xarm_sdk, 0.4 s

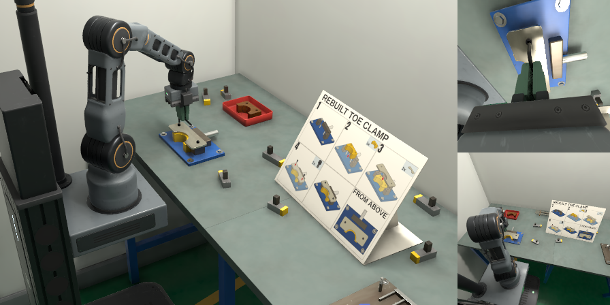R 365 156 101, 1 0 -100, 100 -2 1, 4. Base. Camera -365 -1397 985, 43 74 -51, 86 -50 0
arm.set_servo_cartesian([365.1, 156.0, 100.7, 179.3, -0.1, 89.0])
arm.set_gripper_position(35)
base.move(0.0, 0.0, 0.0)

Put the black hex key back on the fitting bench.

arm.set_servo_cartesian([367.4, 109.8, 116.8, 179.2, -0.1, 84.7])
arm.set_gripper_position(4)
